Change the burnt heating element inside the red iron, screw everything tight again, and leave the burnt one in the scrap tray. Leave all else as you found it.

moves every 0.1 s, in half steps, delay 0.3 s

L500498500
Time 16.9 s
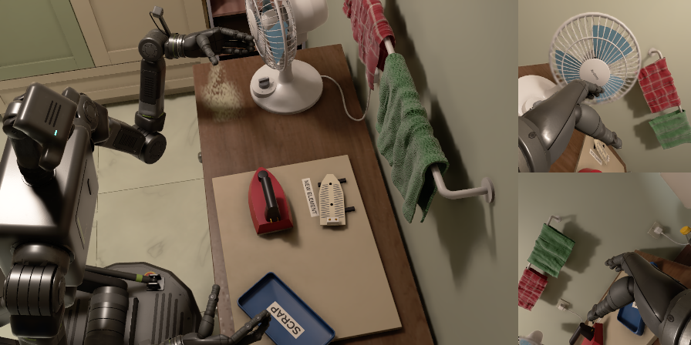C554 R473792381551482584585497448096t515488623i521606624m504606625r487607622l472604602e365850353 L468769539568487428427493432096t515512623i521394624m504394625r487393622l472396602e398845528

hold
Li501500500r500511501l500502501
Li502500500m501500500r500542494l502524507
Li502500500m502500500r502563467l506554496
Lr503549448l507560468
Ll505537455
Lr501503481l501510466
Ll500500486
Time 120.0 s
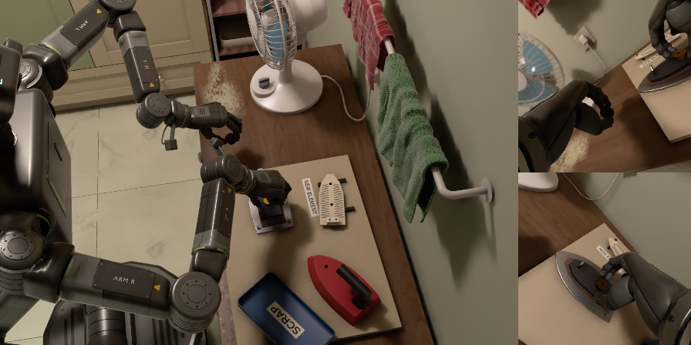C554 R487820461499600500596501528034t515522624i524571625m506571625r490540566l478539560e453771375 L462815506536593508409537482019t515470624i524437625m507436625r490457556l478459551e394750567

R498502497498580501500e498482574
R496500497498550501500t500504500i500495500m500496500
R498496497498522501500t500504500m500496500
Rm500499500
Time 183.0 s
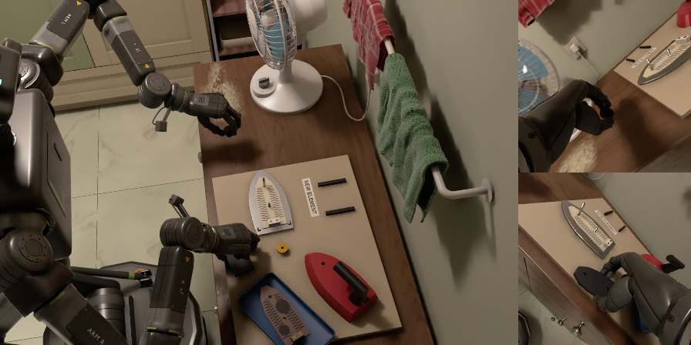C554 R467826429502600501591498542045t515516624i523576625m506576625r490540561l479540555e427794342 L461815513537593499407537504020t515471624i523438626m506435626r490459564l479461558e378748573

R539446574500516500500e562490598
R546456586499516498500e558486607
R549466592499516498500i500493499r499501499l500501499e549486612
R547476588500516500500e537486607
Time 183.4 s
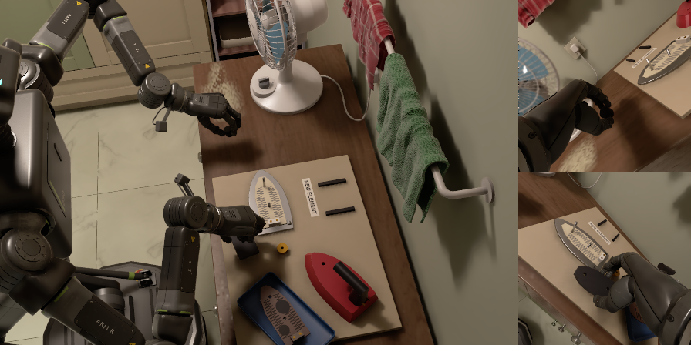C554 R472816437502600501593498536045t515516624i523576625m506576626r490540558l479540553e434793351 L461815512537593499407537504020t515471624i523438626m506435626r490459564l479461558e378748573

R543486581502516499500e526486595
R533494564501512497500t500514498r500502499l500501499
R524504544501508497500
R513508523
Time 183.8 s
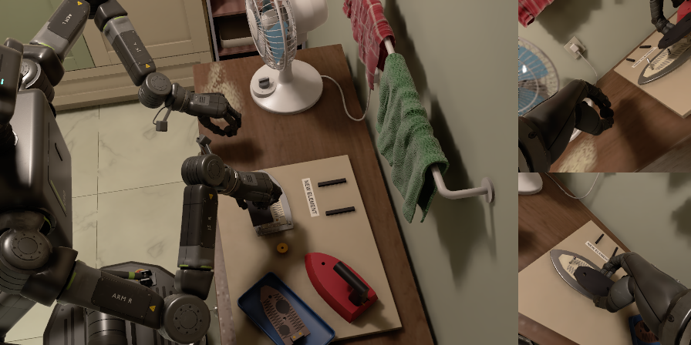C554 R482810456501600500597498525045t515516624i524576625m507577626r490541557l478541552e444790373 L461815513537593499407537504020t515471624i523438626m506435626r490459564l479461558e378748574

R505504509502502499500
hold
hold
hold
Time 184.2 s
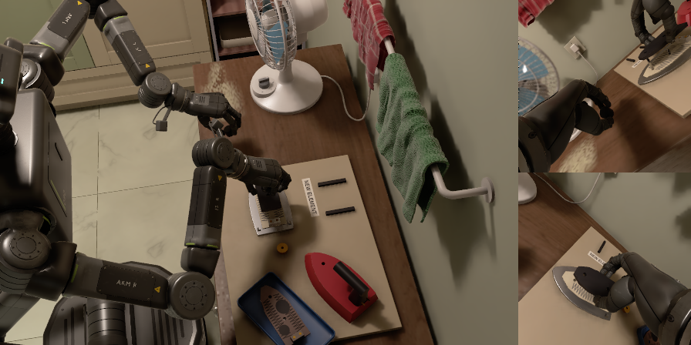C554 R486812464502600500598498520045t515516624i524576625m507577626r490543556l478542551e446789384 L461815513537593499407537504020t515471624i523438626m506435626r490459564l479461558e378748574

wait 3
R499500498499502498500
R499506498498502497500
R497508499496502497500
R497508499t502514498
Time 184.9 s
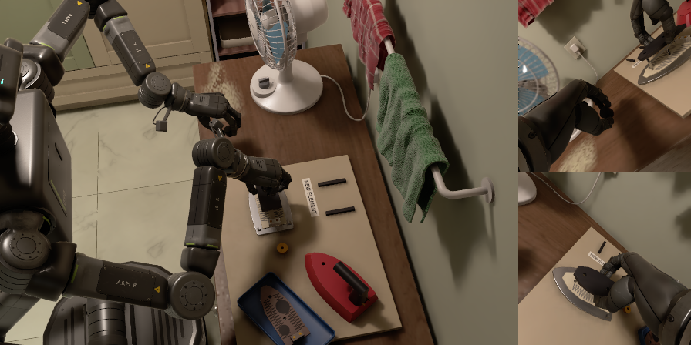C554 R486812464503600501598497520045t515516624i524576625m507577626r490543556l478542551e446789384 L461815513537593499407537504020t515471624i523438626m506435626r490459564l479461558e378748574

R499512498
R499518498
R498520497
R498522497
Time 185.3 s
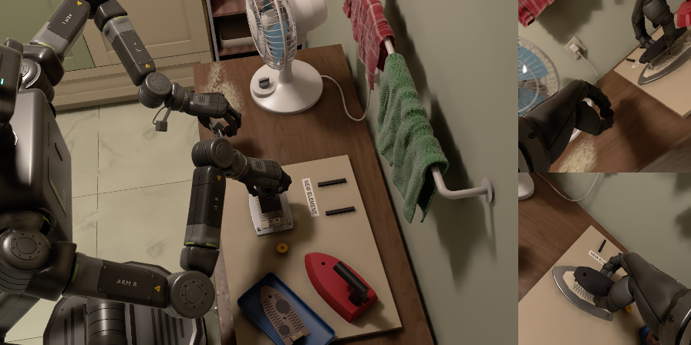C554 R486814464504600499598496518045t515516624i524576625m507576626r490543556l478542551e446790385 L461815513537593499407537504020t515471624i523438626m506435626r490459564l479461558e378748574

R499522498
R499520498
R499516498
R499510498
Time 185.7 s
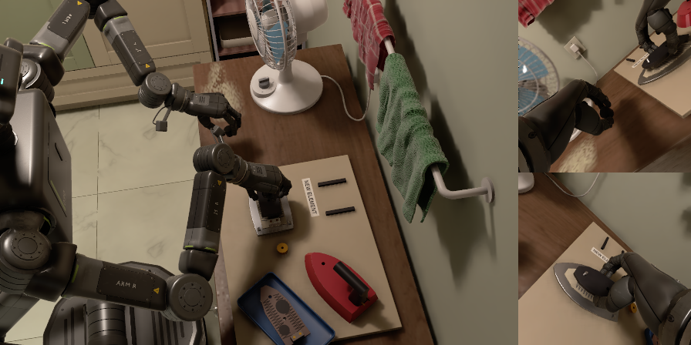C554 R486819464504600499598496518045t516516624i524576625m507576626r490543556l478542551e445792385 L461815513537593499407537504020t515471624i523438626m506435626r490459564l479461558e378748574

R499504498
hold
hold
hold
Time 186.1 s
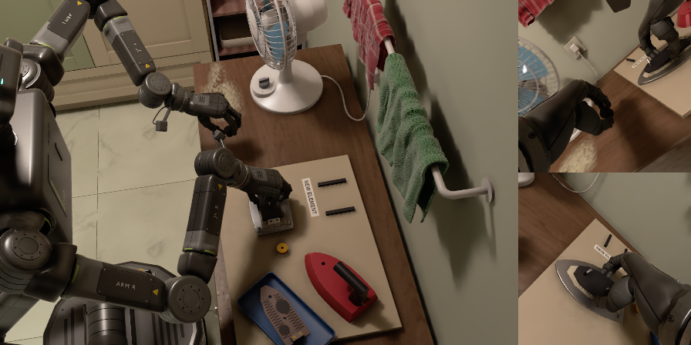C554 R487823464504600499598496518045t516516624i524576625m507576626r490543556l478542551e443794384 L461815513537593499407537504020t515471624i523438626m506435626r490459564l479461558e378748574

hold
R498498497t500507499i500497499m500496499
Rt499500500i500499500m500499500
Rt500499500i500501500m500501500
Rt500499500i500502500m500502500
Rt500498500i500502500m500503500
Rt500498500i500503500m500503500
Rt500493500i500507500m500507500r500499504l501498502
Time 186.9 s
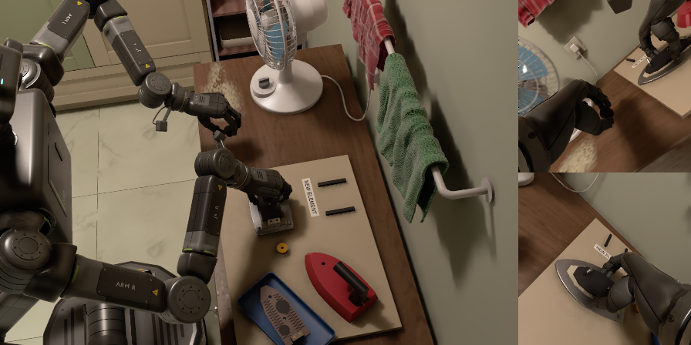C554 R487823464504600499598496518048t515514624i524577625m507578626r490543556l478542551e443794384 L461815513537593499407537504020t515471624i523438626m506435626r490459564l479461558e378748574

Rt500495500l500499502
Rr500498507l500499504
R497496499t500504500i499497500m500497500r500498507l501498507
R497484499502498499500t500510500i499490500m500490500
R498468497502496499500t500503500i500499500m499499499
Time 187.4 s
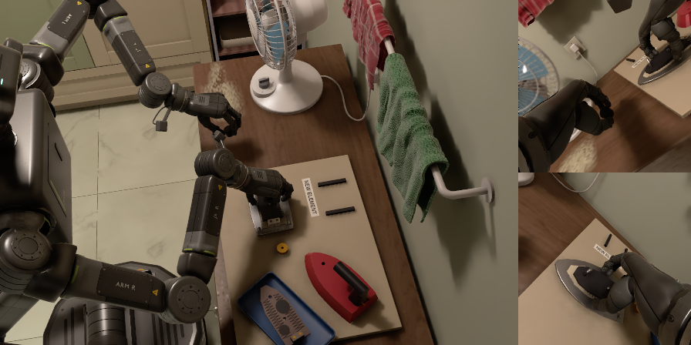C554 R487823464504600499598496518060t515509624i524584625m507584626r490542559l478541552e443794384 L461815513537593499407537504020t515471624i523438626m506435626r490459564l479461558e378748573

R504460482500486500500t500507500i500497500m499498499r500501500l500500501
R506460467498476501500t500502500i500496500m500495500r500500501e513474454
R510468453499466503500t500504500i500495500m500495500
R512478447501464502500t500504500i500495500m500495500
